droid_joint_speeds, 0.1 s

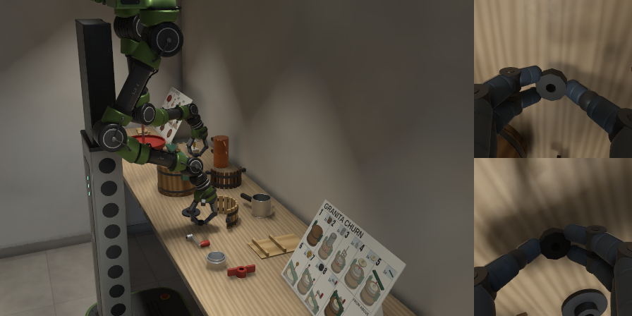R joints -4 -38 105 -20 -40 -143, 215 -227 841, -14 5 -99, -92 35 15, 20, tips 0 -18 143, 12 18 145, -12 20 146. L joints 33 -2 88 22 -62 135, 423 413 887, -14 2 -99, 98 -10 -14, 20, tips 0 19 144, 12 -18 146, -12 -18 146. Torso joints 816. Base. Camera -386 -1893 1753, 39 86 -34, 91 -41 2

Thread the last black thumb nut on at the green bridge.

[0.18, -0.05, 0.65, 0.29, -0.50, -0.47, 0.95, 0.000, 0.000, 0.000, 0.000, 0.000, 0.000, 0.000, 0.000, 0.000, -0.13, -0.05, 0.68, -0.10, -0.57, 0.27, 0.96, 0.000, 0.000, 0.000, 0.000, 0.000, 0.000, 0.000, 0.000, 0.000, 0.000, 0.000, 0.000, 0.00]
